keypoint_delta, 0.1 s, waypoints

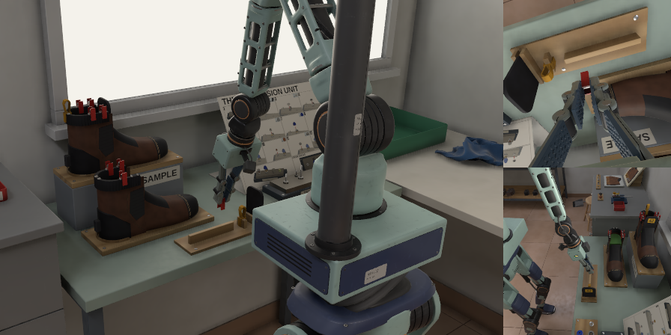R -52 641 1385, -22 93 29, -79 0 -61, 11. Base. Camera 757, 1 38 93, 100 -3 0

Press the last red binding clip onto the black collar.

R464464493492500494509500506 B500500500
